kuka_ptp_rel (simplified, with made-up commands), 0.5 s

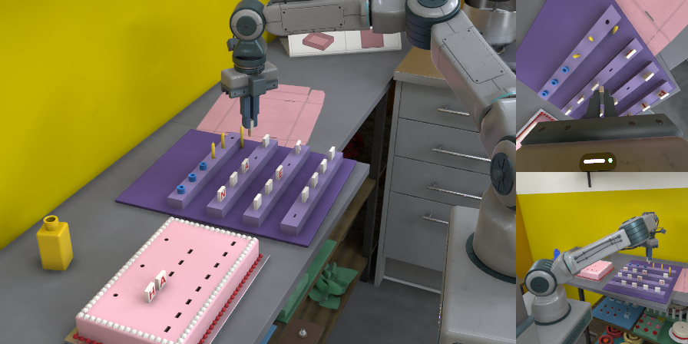R joints -117 -69 -104 76 -66 83 54, 604 -283 141, 0 0 -100, -71 -70 0, 7. Torso joints 464. Base. Camera 218 1014 804, 24 -83 -50, -96 -27 0

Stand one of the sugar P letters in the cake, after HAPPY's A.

PTP_REL {A1 -0.99, A2 -1.63, A3 5.39, A4 2.93, A5 -2.77, A6 3.28, A7 -32.51}
GRIP(3.9)
SET_torso({t1 -1.5})
